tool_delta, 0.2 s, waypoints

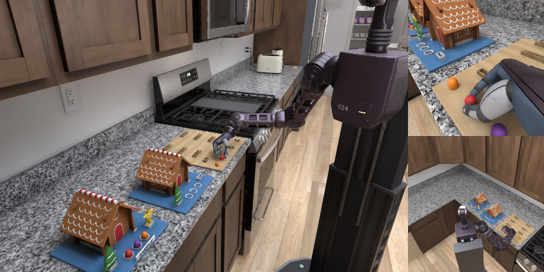R 71 600 1114, 7 74 -67, -99 0 -10, 7, tips 13 23 104, 13 49 105, 5 37 59, -8 34 53, -17 33 48. Base. Camera 1544, -1 41 91, 100 1 0

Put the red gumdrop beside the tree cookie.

R511500487500500500493t501513496i501488496m500500497r500500498l500500498 B500500500
